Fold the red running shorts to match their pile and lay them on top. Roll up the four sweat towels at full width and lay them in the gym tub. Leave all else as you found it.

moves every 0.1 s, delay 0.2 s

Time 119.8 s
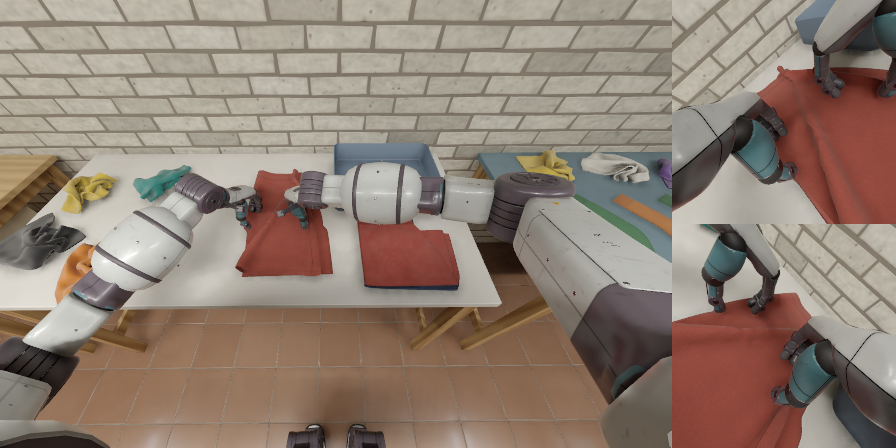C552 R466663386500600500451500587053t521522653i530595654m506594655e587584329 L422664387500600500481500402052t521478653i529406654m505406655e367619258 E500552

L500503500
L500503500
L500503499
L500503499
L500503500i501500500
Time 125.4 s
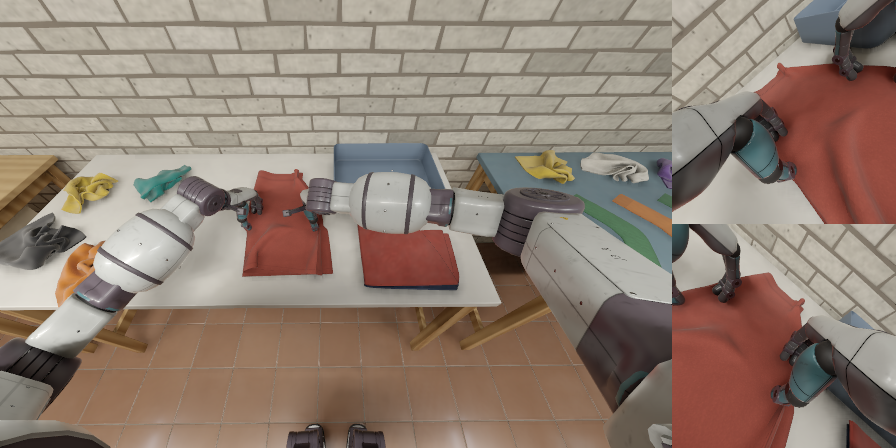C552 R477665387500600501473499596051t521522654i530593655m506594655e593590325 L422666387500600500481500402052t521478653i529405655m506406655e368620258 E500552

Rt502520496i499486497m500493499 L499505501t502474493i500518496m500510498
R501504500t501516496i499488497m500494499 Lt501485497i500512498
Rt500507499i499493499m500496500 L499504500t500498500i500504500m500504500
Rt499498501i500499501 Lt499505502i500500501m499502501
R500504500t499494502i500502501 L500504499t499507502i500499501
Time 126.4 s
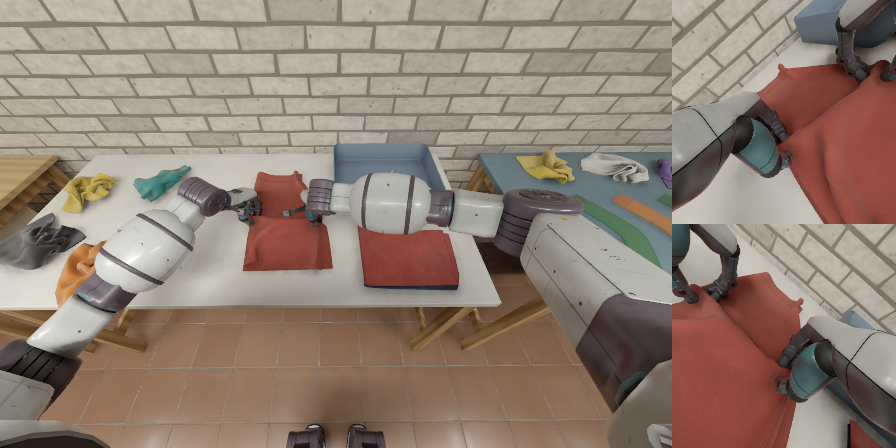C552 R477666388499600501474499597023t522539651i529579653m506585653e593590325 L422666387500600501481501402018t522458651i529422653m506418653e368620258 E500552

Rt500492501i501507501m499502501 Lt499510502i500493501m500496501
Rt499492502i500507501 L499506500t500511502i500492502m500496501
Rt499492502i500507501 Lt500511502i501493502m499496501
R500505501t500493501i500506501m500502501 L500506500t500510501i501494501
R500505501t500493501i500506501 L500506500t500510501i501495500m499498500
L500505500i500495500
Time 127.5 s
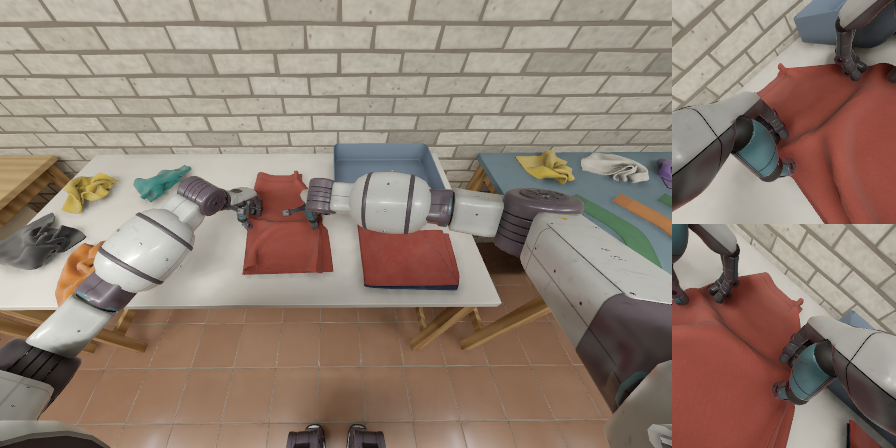C552 R477665387500600500474500597036t521530653i529586654m506587654e593590325 L422666387500600500481500402037t521470653i530414654m506412654e368620259 E500552

Rt502520494 L499504500t502484495m500507499
Rt501511497i500492498 Lt500493498i499508498
R501504500t499504499i500495499m500497500 L499505500t500497500i499506499m500503501
Rt499499501i500497500m500499501 Lt499502502i500504500m500502501
Rt499496502i500499501 Lt499504502i500502500m500501501
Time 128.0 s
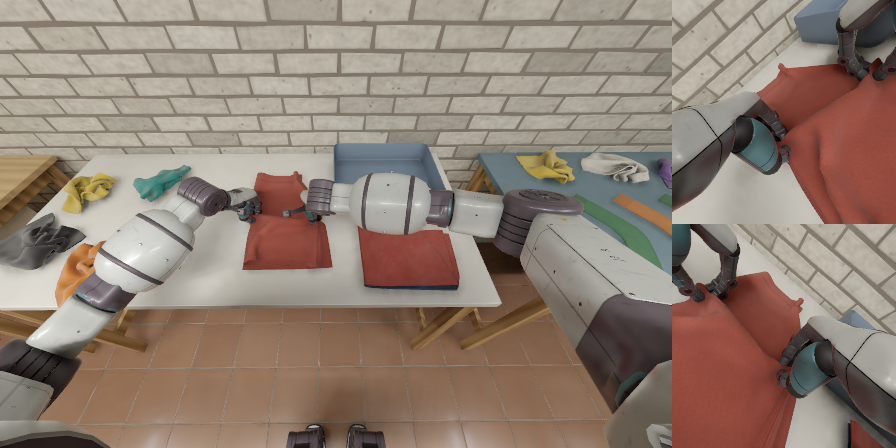C552 R477666387500600500474499597005t524551649i529575652m506579652e593590325 L422666387500600500481500402004t524448648i530425652m506421652e368620258 E500552

R500505500t498495502i500500501m500500501 L499507499t498505502i500501501
R500506500t498495502i500501501m500500501 Lt498505502i500500501
Rt499495501 L499506500t499505502i500499501m500500501
Rt499493502i500503501m500501501 Lt499506502i500497501m500499501
Rt498492502m500500501 Lt499506502m500500501
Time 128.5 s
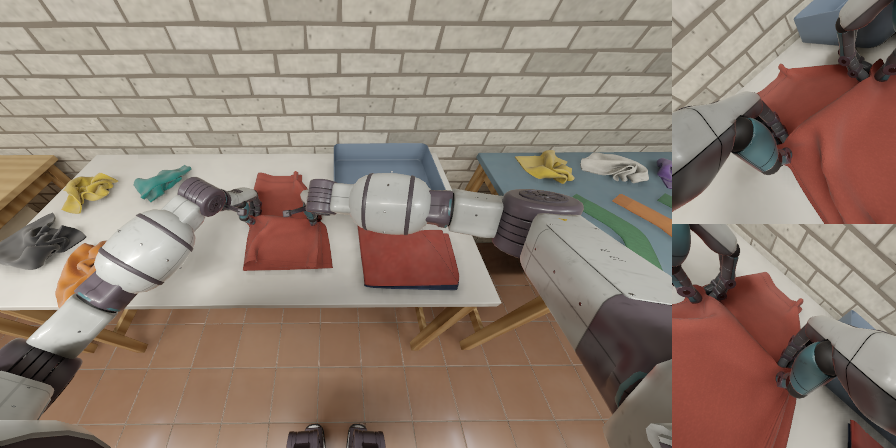C552 R477666388499600501474499597009t523547651i529575653m506578653e593591325 L422666387500600501481501402009t523454651i530426654m506422653e368620258 E500552

R501505500t498491502i501503501 Lt499507502i500497501
Rt499496502i501500501m500499501 L499506500t499504502i500500501m500502501
Rt499496501i500502501m500502501 Lt499500500i500501500m500500501
R500505500t500509498i500495498m500498499 Lt500490498i500507498m500503499
Rt502520494i499487496m500493498 L499506500t501483495i500511496m500506498
Rt503528489i499482493m500490496 Lt502477491i500516494m500508496
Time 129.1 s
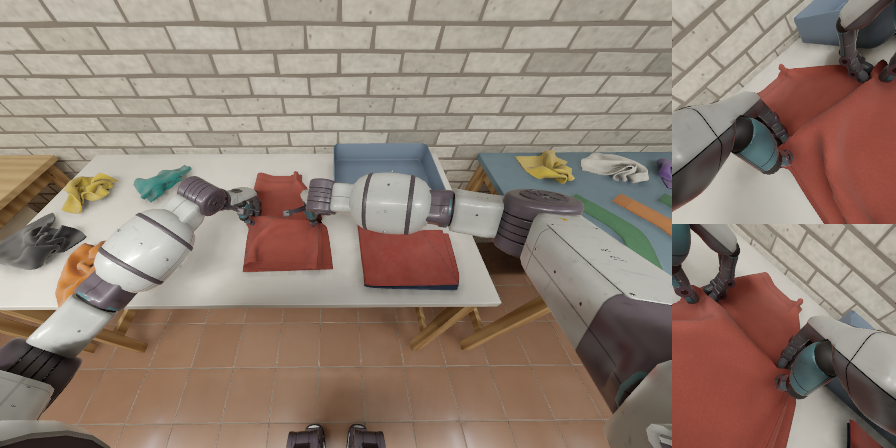C552 R477666387499600500474499597014t522542652i530575654m506578654e593590325 L422666387500600500481500402012t522457653i530425654m506423654e368620259 E500552

Lt502478491i499516494m500508497
Rt502523490i500484494m500492497 Lt502477490i499517493m501507497
Lt502477490i499518493m501507498
Ri500483494
R501505501t502523490m500491497 Lt502476490m500507498
Rt502524490i500483493 L499506499i499519493
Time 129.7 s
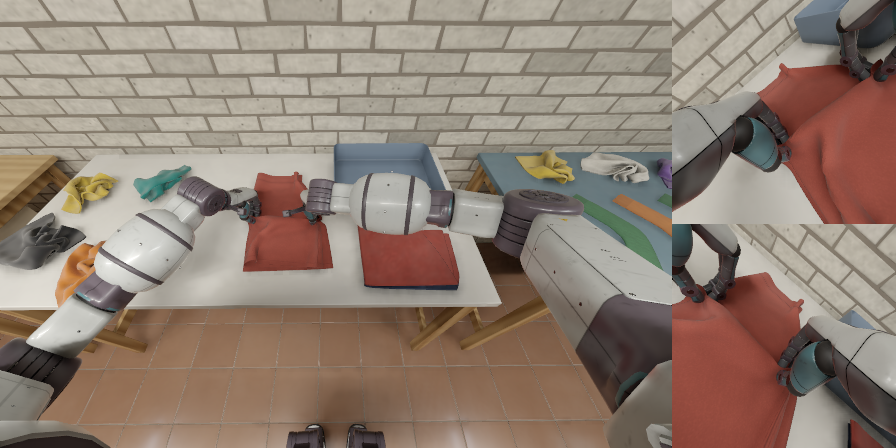C552 R477666387499600500474499597003t523550651i529571653m506574653e593590325 L422666387500600500481500402001t523450651i530428653m506428653e368620258 E500552

R501506500i500483493 Lm500507497
Rt502525489i500482493m501491497 Lt502475489i499520492m500508497
Li500520492
Lt503475489
Lm501508497
hold
R500505500 L499505500
R500503500 L500503500
R500499500 L500500500
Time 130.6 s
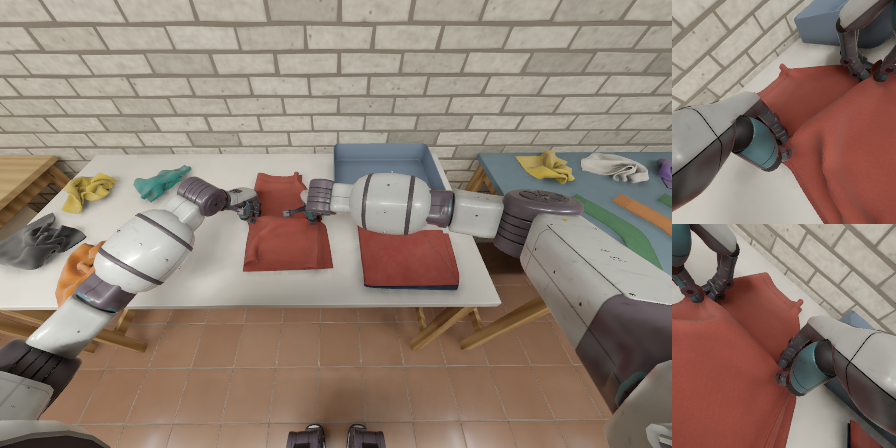C552 R477666387499600501474499597002t523550651i530571654m506573653e593591325 L422666387500600501481501402000t523449651i530428654m506429653e368620258 E500552

R500495500t502526489m500491496 L500496500i499520492
R499492500 L500492500
R499490500 L500490500m500508497
R499490499i499481492m500490496 L500490500t503474489i500521492
R499490499 L500490500
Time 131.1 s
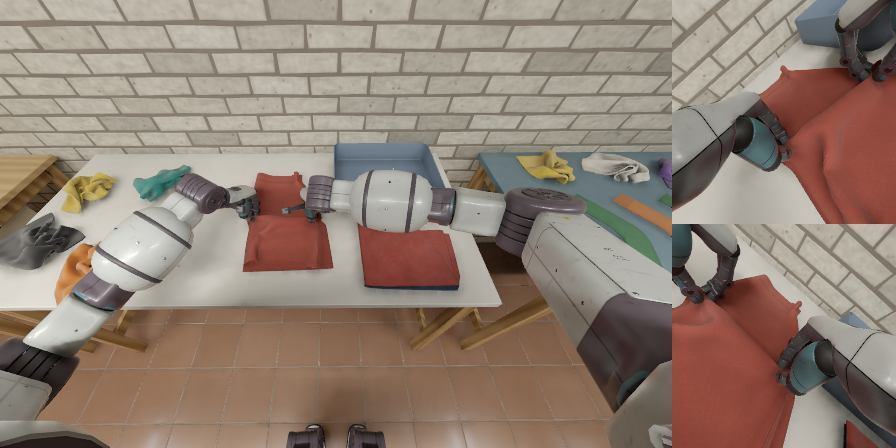C552 R477663387500600500474500597002t523550651i530571654m506573654e593590325 L423663387500600500481500402000t522450651i528429654m506429653e367619258 E500552

R499490500 L500490500
R499490500t502526488e500492503 L501490500t503473488i501521491m501508496
R499491500 L501492500
R500493500 L500494500
R500498499 L500497499
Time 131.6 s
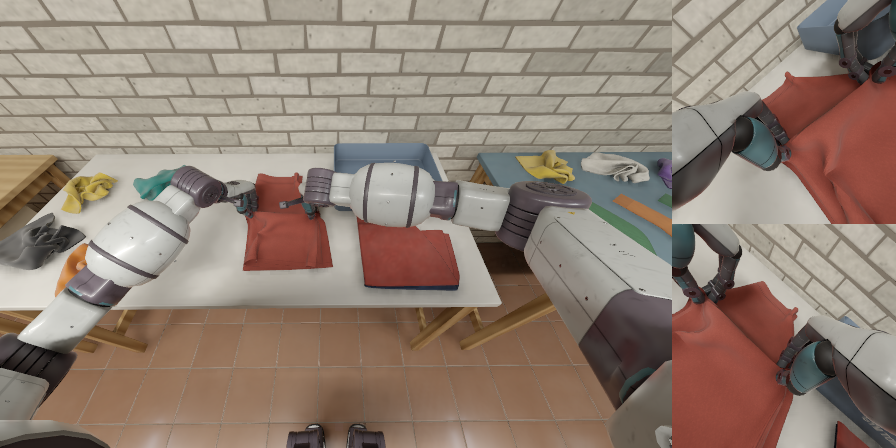C552 R476657387500600500474500597002t523550651i530571654m505572654e594587326 L423657387500600500481500402000t522450652i527429654m506430653e366618259 E500552

R500499500
hold
hold
hold
hold
hold
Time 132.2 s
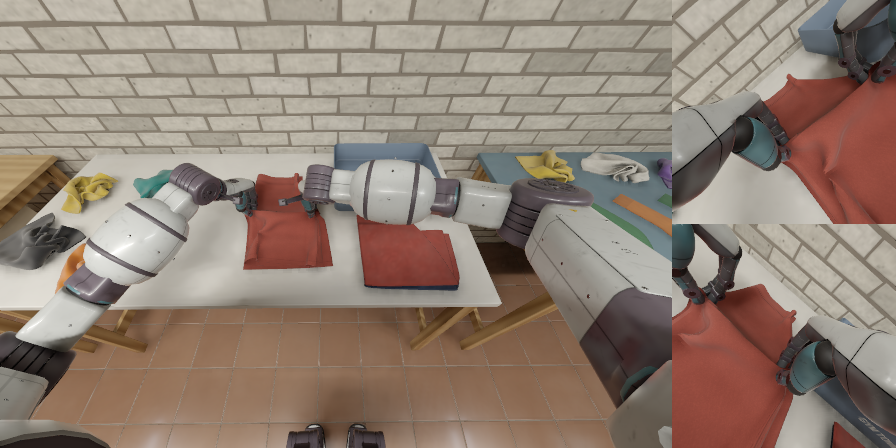C552 R476656387500600500474500597002t523550651i530571654m505572654e594586326 L423656387500600500481500402000t522450652i527429654m506430653e366617260 E500552

R500502499 L500502499
hold
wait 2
R500496500 L500496500
R500492499 L500492500
R500488499 L499488499
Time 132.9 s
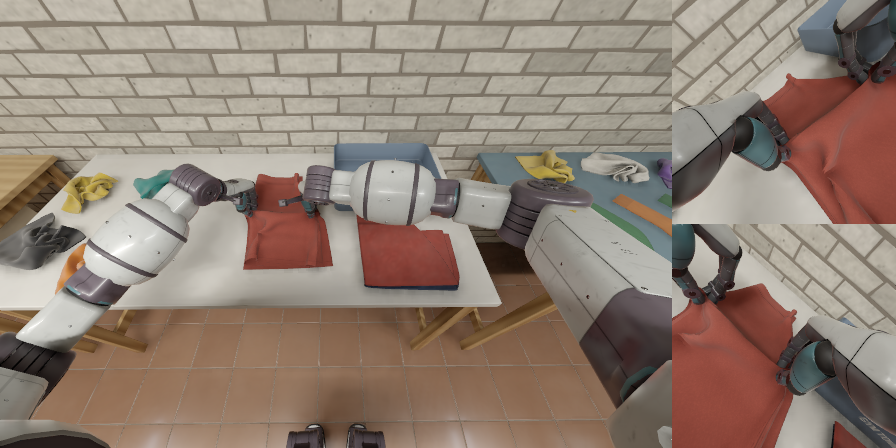C552 R476656387500600500474500597002t523550651i530571654m505572654e594586326 L423656387500600500481500402000t522450652i527429654m506430653e366617260 E500552

R499485499 L500485498
R499479499 L500479498
R500475498e502485506 L500475498
R500471498 L499471499
R500468498 L499467498
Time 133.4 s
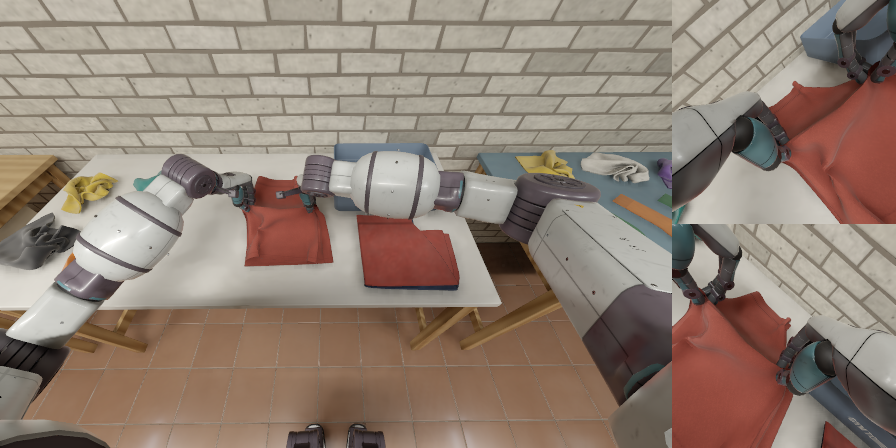C552 R476647386500600500474500597002t523550651i530571654m505572654e595583327 L423647386500600500481500402000t522450652i527429654m506430653e365615261 E500552

R500465499 L500465498
R500465498e502481506 L501465498
R501466499e502480506 L501467498
R501466499e501481505 L501465499
R501466499e501482504 L501465499
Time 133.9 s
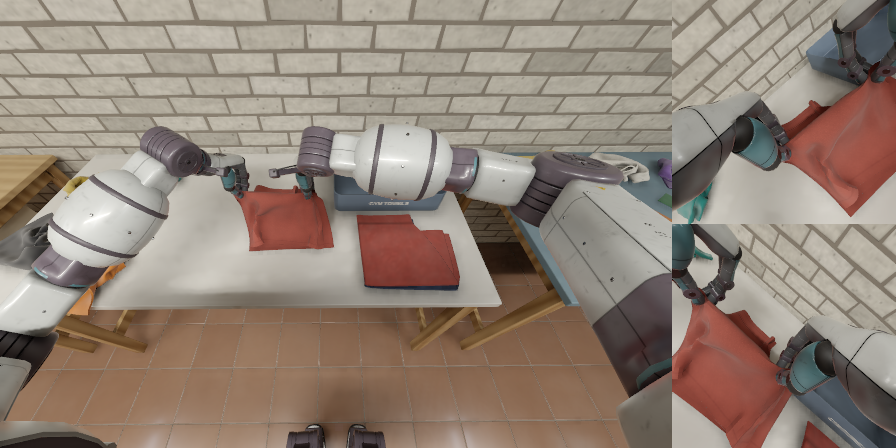C552 R476629385499600500474500597002t524550651i530571654m505572654e596574330 L423629385500600500481500402000t522450652i527429654m506430653e362610264 E500552

R502466499e502482504 L502465499
R503466499e503482503 L503466499
R504465498 L504466498
R505465498 L505465498
R507467497 L507467497
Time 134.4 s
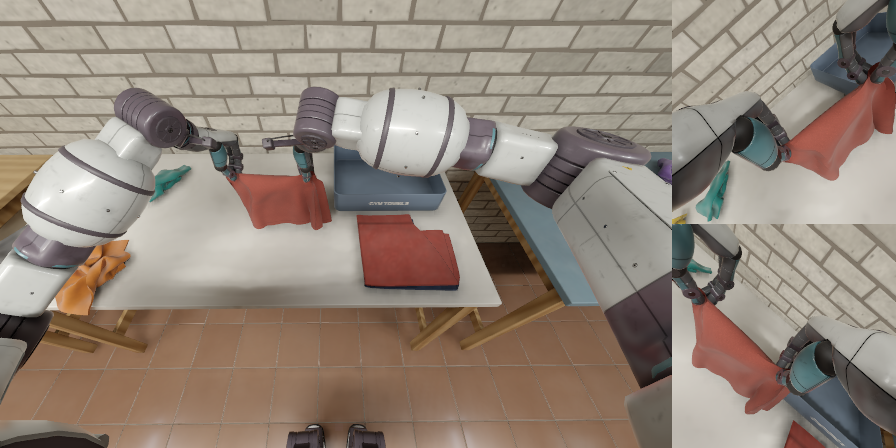C552 R477611385499600500474500597002t524550651i530571654m505572654e598565332 L424611384500600500481500402000t522450652i527429654m506430653e361604271 E500552

R510467496 L510467496
R513469496e511481498 L513469496
R521478495 L521479495
R529488494 L530488494
R535495495 L534495494
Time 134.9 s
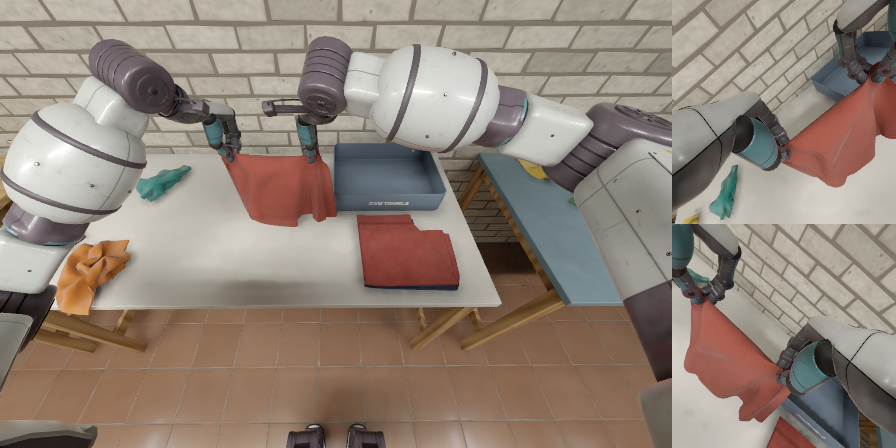C552 R483594383499600500474499597001t524550651i530571654m505572654e602556332 L430594383500600500481500402000t522450652i527429654m506430653e362599279 E500552

R535495497 L535495497
R535497497e529495483 L535496498
R534498498e529494482 L534497498
R534497499500500499500 L534498498
R534497499 L534498499
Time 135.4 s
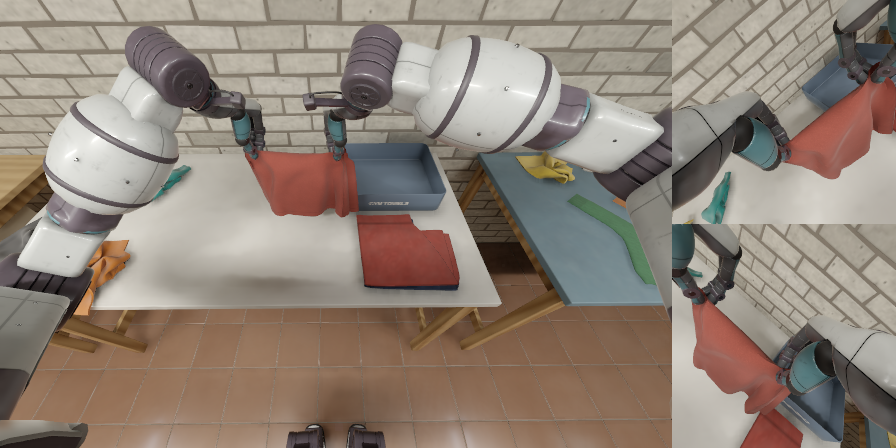C552 R503591381499600500474500597001t524550651i530571654m505572654e620553322 L450591380500600500481500402000t522450652i527429654m506430653e373600291 E500552

R535498499 L535498499
R535498500 L535498500
R535498500e525495478 L535498500
R535499500e525495477 L534499500
R534499501e523496477 L534498500
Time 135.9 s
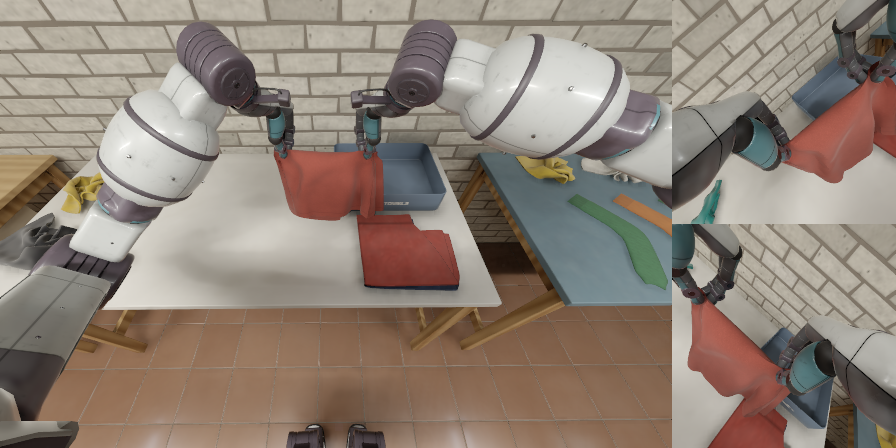C552 R519590381500600500474500597001t524550651i530571654m505572654e632553313 L466590381500600500481500402000t522450652i527429654m506430653e383602300 E500552

R534499501 L534499501
R534499501 L535499501
R535499501 L535499501
R535499502 L535499501
R535499502 L534499501
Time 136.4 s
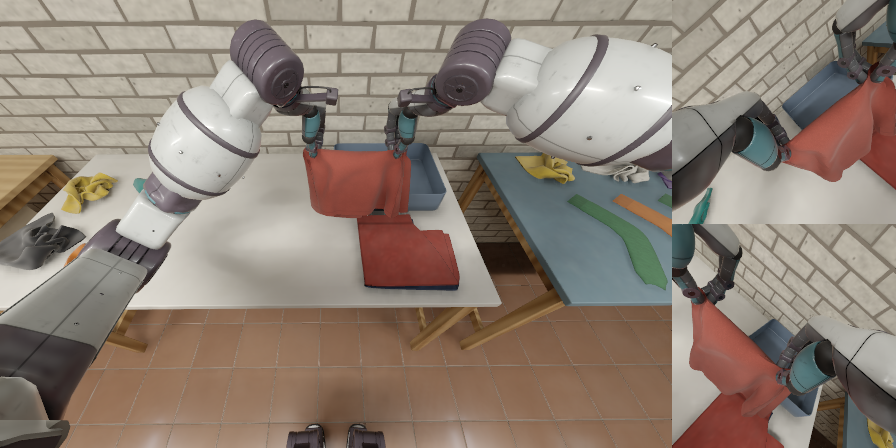C552 R538590382500600500474500597001t524550651i530571654m505572654e644551301 L485590382500600500481500402000t522450652i527429654m506430653e397602309 E500552

R534499502e517494477 L534499502
R534498503 L534499502
R535499503 L534499502e526495512
R534500504 L534499503e525494511
R531501505 L531501504
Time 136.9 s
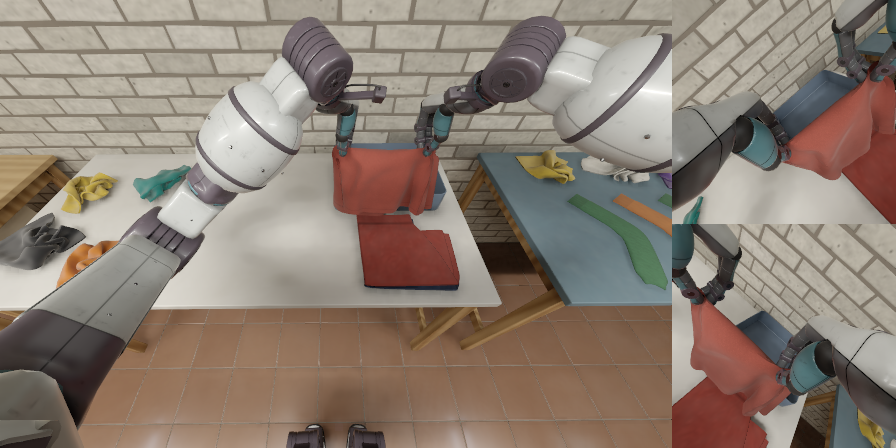C552 R559589384500600500474500597001t524550651i530571654m505572654e656549286 L506589383500600500481500402000t522450652i527429654m506430653e415601318 E500552

R528502505 L528503504
R524503505 L523503504
R520503505 L520503504
R516503505 L516503503e509495505
R513502504 L514502503e503491506
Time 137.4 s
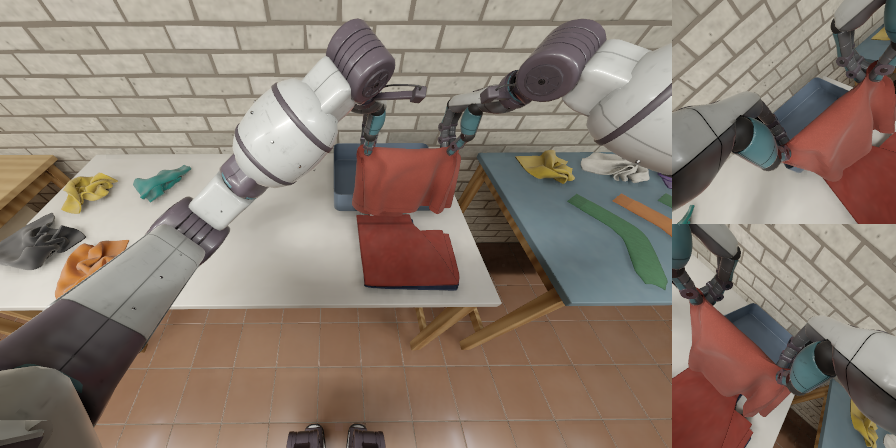C552 R573591387500600500474500597001t524550651i530571654m505572654e660549279 L520591386500600499481499402000t522450652i527429654m506430653e427599322 E500552

R510501503 L510502502e499490506
R507501502 L506501502e498491505
R504501501 L503501501e498495502
hold
hold
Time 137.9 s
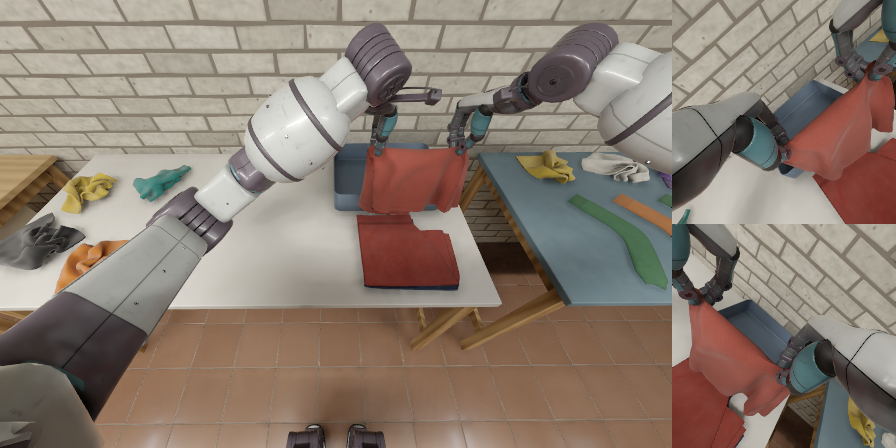C552 R578591388500600500474500597001t524550651i530571654m505572654e661549277 L525592387500600500481500402000t522450652i527429654m506430653e427595325 E500552

hold
hold
hold
R499498500 L500498500
hold
hold
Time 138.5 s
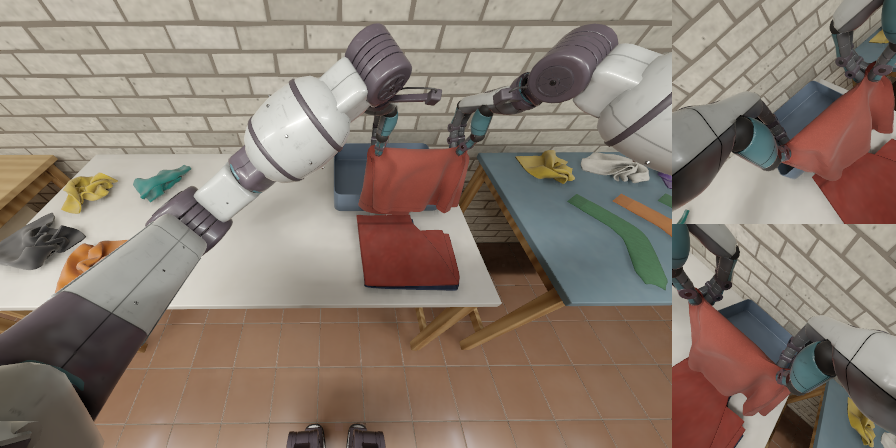C552 R578592389500600500474500597001t524550651i530571654m505572654e661549277 L525592387500600500481500402000t522450652i527429654m506430653e427595325 E500552

hold
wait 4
R501502501 L499501501
R501505502 L499504502
R501508504 L499508504
R502511504 L500511504
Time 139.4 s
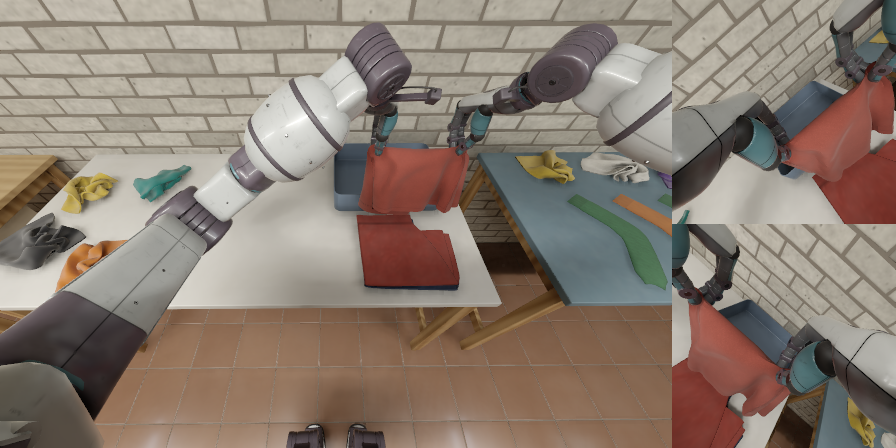C552 R578592389500600500474500597001t524550651i530571654m505572654e661549277 L525592388500600500481500402000t522450652i527429654m506430653e427595325 E500552

R502515503 L500514503
R502517501 L499517501
R502516495502500499500 L499516495502500500500
R501514488503500499500 L500513488503500500500
R500510483503500500500 L500510483503500500500
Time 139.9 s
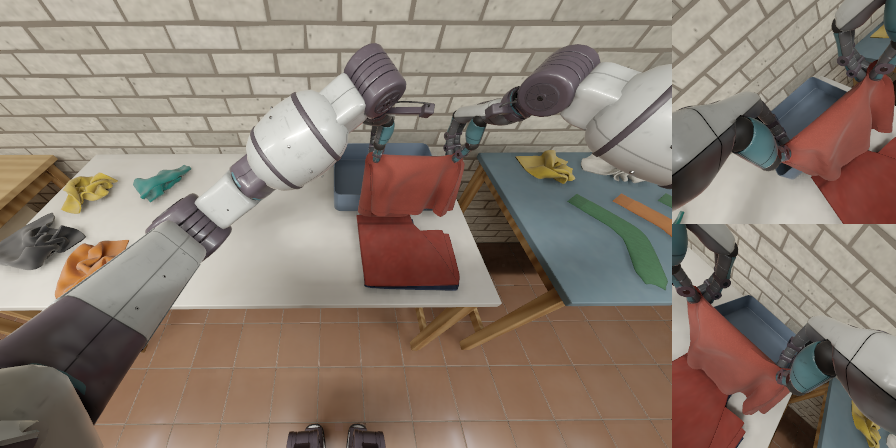C552 R579599390500600500474500597001t524550651i530571654m505572654e660551277 L524600389500600500481500402000t522450652i527429654m506430653e426598323 E500552

R500508481502500500500 L499509481
R500509481502500500500e507496484 L499509481502500500500
R500511483503500500500 L500511483503500500500
R500512484503500500500 L500512484503500500500e492508493
R500513484503500500500 L500513484503500501500
